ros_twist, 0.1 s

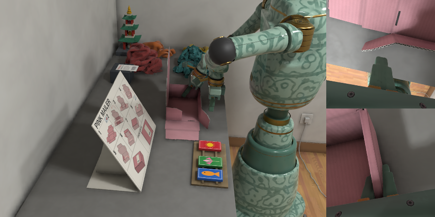R 457 -86 823, 51 3 -86, 6 -100 -1, 9. L 326 157 888, 5 1 -100, 4 -100 -1, 0. Base. Camera 395 1504 1659, 9 -86 -50, -99 -12 2

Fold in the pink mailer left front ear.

right_twist: {linear: {x: 0.000, y: 0.000, z: 0.000}, angular: {x: 0.00, y: 0.00, z: 0.00}}
right_gripper: {position: 0.004}
left_twist: {linear: {x: 0.004, y: 0.014, z: -0.173}, angular: {x: 0.00, y: 0.01, z: 0.03}}
left_gripper: {position: 0.000}
cmd_vel: {linear: {x: 0.000, y: 0.000}, angular: {z: 0.00}}
